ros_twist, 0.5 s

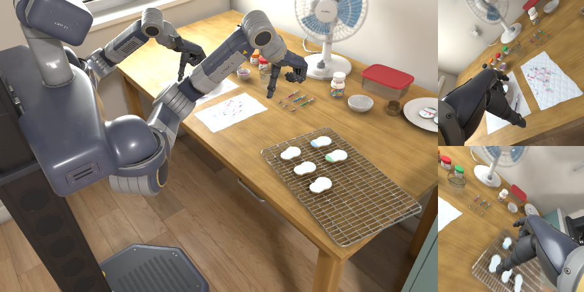R 579 -122 217, 0 0 -100, 100 0 0, 72, tips 15 -12 123, 15 105 124, 6 44 74, -10 40 66, -21 39 59. L 493 235 151, 0 0 -100, -100 0 0, 72, tips 15 12 123, 15 -105 124, 6 -44 76, -10 -40 69, -21 -38 66. Camera -77 -774 778, 41 65 -64, 81 -59 -7

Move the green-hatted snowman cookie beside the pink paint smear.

right_twist: {linear: {x: 0.013, y: -0.039, z: -0.034}, angular: {x: 0.00, y: 0.00, z: 0.26}}
right_gripper: {position: 0.051}
right_thumb: {thumb_x: 0.000, thumb_y: 0.027, thumb_z: 0.002}
right_index: {index_x: 0.000, index_y: -0.039, index_z: -0.011}
right_middle: {middle_x: 0.000, middle_y: 0.000, middle_z: 0.000}
right_ring: {ring_x: 0.000, ring_y: 0.000, ring_z: 0.000}
right_little: {little_x: 0.000, little_y: 0.000, little_z: 0.000}
left_twist: {linear: {x: 0.034, y: 0.038, z: -0.036}, angular: {x: 0.00, y: 0.00, z: 0.03}}
left_gripper: {position: 0.051}
left_thumb: {thumb_x: 0.000, thumb_y: -0.027, thumb_z: 0.002}
left_index: {index_x: -0.001, index_y: 0.039, index_z: -0.011}
left_middle: {middle_x: 0.000, middle_y: 0.000, middle_z: 0.000}
left_ring: {ring_x: 0.002, ring_y: -0.001, ring_z: -0.001}
left_little: {little_x: 0.001, little_y: 0.001, little_z: -0.004}
